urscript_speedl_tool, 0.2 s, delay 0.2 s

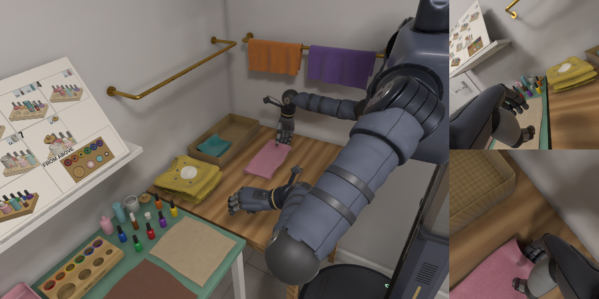R 179 827 1192, -31 76 -57, 19 63 75, 37, tips 15 19 124, 21 72 126, 4 70 125, -13 71 122, -28 75 110. L -1 720 696, -36 89 27, 88 42 -21, 32, tips 15 -24 124, 21 -70 126, 4 -70 125, -13 -71 122, -28 -73 109. Base. Camera 858, -5 58 82, 100 8 0

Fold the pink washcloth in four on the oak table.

speedl(in_tool([-0.003, 0.016, -0.014, -0.03, 0.01, 0.06]), a=5) # right
rq_move(131) # right
set_thumb([0.000, 0.000, 0.000]) # right
set_index([-0.001, 0.007, -0.005]) # right
set_middle([-0.001, 0.008, 0.000]) # right
set_ring([0.000, 0.006, -0.001]) # right
set_little([0.000, 0.000, 0.000]) # right
speedl(in_tool([0.000, 0.000, 0.000, 0.00, 0.00, 0.00]), a=5) # left
rq_move(171) # left
set_thumb([0.000, 0.000, 0.000]) # left
set_index([0.000, 0.000, 0.000]) # left
set_middle([0.000, 0.000, 0.000]) # left
set_ring([0.000, 0.000, 0.000]) # left
set_little([0.000, 0.000, 0.000]) # left
set_base([0.000, 0.000, 0.00])
